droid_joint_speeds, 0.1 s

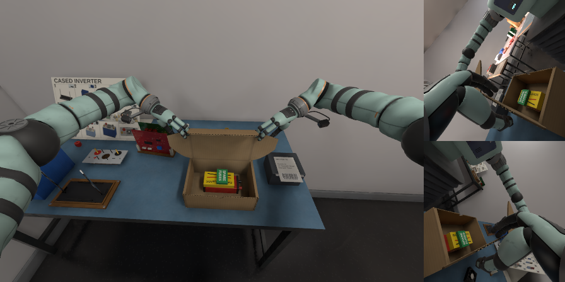R joints 97 47 -102 47 -39 108 27, 568 -146 212, -4 45 -89, -51 76 40, 50, tips 12 8 104, 18 70 105, 4 71 105. L joints 88 48 -78 50 -57 107 37, 567 140 213, -3 -45 -89, 49 77 -40, 50, tips 13 -8 105, 18 -70 105, 4 -71 106. Torso joints 237. Base. Camera 155 5 568, 73 4 -68, 5 -100 -1

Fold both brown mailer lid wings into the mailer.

[-0.04, 0.45, 0.13, 0.79, 0.45, -1.12, 0.75, 0.37, 0.000, 0.000, 0.000, 0.000, 0.000, 0.000, 0.000, 0.000, 0.000, -0.28, 0.39, 0.26, 0.74, 0.37, -1.04, 0.87, 0.38, 0.000, 0.000, 0.000, 0.000, 0.000, 0.000, 0.000, 0.000, 0.000, 0.000, 0.000, 0.000, 0.00]
